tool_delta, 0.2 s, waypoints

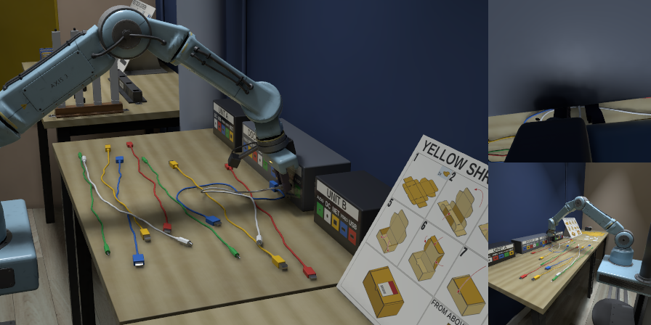R 89 559 1518, 25 96 9, 35 0 -94, 16. Base. Camera 608, 0 32 95, 100 0 0

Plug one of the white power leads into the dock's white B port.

R501499478499500504500 B500500500
